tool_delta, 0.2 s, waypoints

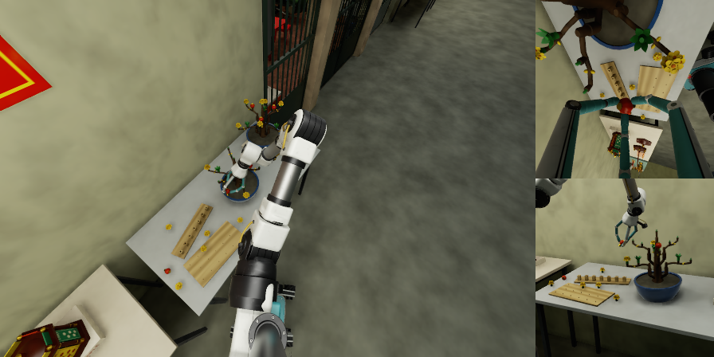R -219 933 505, -49 84 -23, 41 -1 -91, 26, tips 0 -18 199, 17 10 199, -17 10 199. Base. Head -83 58. Camera 1256, 0 85 53, 100 0 0

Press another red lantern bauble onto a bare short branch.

R493445449508491466485t500504498i493497498m508497497 B500500500 E500500
